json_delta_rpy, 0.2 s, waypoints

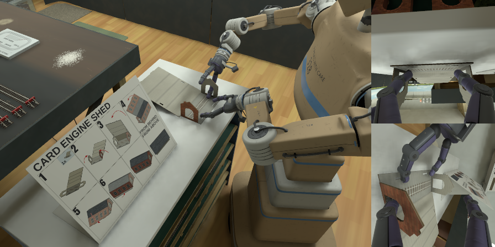R 441 -159 79, 41 76 -50, 24 44 87, 126, tips 0 -74 146, 0 74 147. L 419 -107 24, 73 -38 -56, 46 89 0, 87, tips 0 53 146, 0 -51 147. Base. Camera 460 736 807, 5 -69 -72, -100 -6 0

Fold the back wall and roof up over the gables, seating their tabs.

{"right": {"position": {"x": -0.3, "y": -0.2, "z": -2.0}, "rotation": {"roll": 0.2, "pitch": -0.1, "yaw": 0.0}, "thumb": {"thumb_x": 0.0, "thumb_y": -3.0, "thumb_z": -1.0}, "index": {"index_x": 0.0, "index_y": -0.5, "index_z": 0.4}}, "left": {"position": {"x": -1.2, "y": 0.9, "z": -8.4}, "rotation": {"roll": 0.0, "pitch": 0.1, "yaw": -0.1}, "grip": 0.70, "thumb": {"thumb_x": 0.0, "thumb_y": 0.1, "thumb_z": 0.0}, "index": {"index_x": 0.0, "index_y": -0.2, "index_z": -0.1}}, "base": {"forward": 0.0, "left": -0.1, "turn_left": 0.0}}
